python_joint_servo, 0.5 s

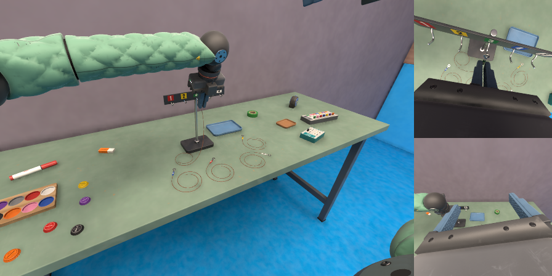R joints 31 77 34 133 -109 88 20, 496 -540 1377, 98 -6 -21, 0 -97 26, 110. L joints 107 -3 -90 84 -96 90 88, 732 -330 1064, 39 0 -92, 0 -100 0, 5. Torso joints 538. Camera 140 -49 1320, 76 -39 -52, -46 -89 0
right.servo_j([0.541, 1.341, 0.591, 2.318, -1.903, 1.529, 0.349])
right.gripper.move(0.110)
left.servo_j([1.868, -0.058, -1.569, 1.466, -1.679, 1.565, 1.527])
left.gripper.move(0.005)
torso.move(0.538)

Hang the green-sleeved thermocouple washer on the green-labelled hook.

left.servo_j([1.859, -0.060, -1.577, 1.458, -1.688, 1.556, 1.522])
left.gripper.move(0.000)
